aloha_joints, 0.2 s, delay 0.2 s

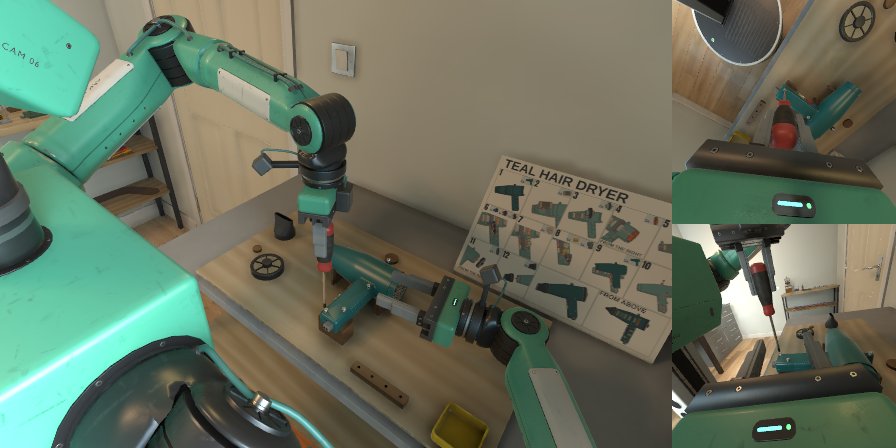R joints 33 60 -42 110 153 -63 95, 471 -176 176, -17 99 0, 99 17 -1, 56. L joints 115 11 -95 109 114 -82 30, 421 -64 251, 0 -1 -100, 90 43 -1, 29. Torso joints 572. Base. Camera 39 -394 651, 64 51 -58, 63 -77 2
[2.010, 0.196, -1.653, 1.894, 1.983, -1.437, 0.528, 0.26, 0.577, 1.044, -0.731, 1.912, 2.669, -1.093, 1.653, 0.51, 0.572, 0.000, 0.000, 0.000]

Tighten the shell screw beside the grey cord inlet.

[2.123, 0.171, -1.766, 1.885, 2.070, -1.327, 1.385, 0.00, 0.576, 1.044, -0.732, 1.911, 2.668, -1.093, 1.651, 0.51, 0.573, 0.000, 0.000, 0.000]
